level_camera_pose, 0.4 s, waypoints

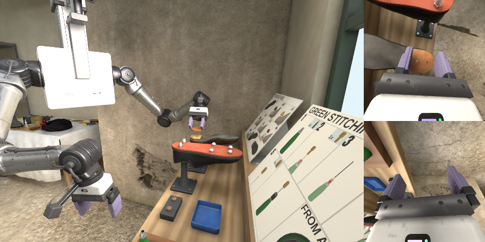R -237 355 405, 12 99 8, -98 10 19, 94. L 73 218 815, -21 72 -66, -95 0 30, 50. Base. Camera 456, 0 23 97, 100 0 0
R441589351512599508402510519094 L518554454479572434405500530050 B500500500

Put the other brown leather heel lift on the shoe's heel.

L518555453478572434405500531040
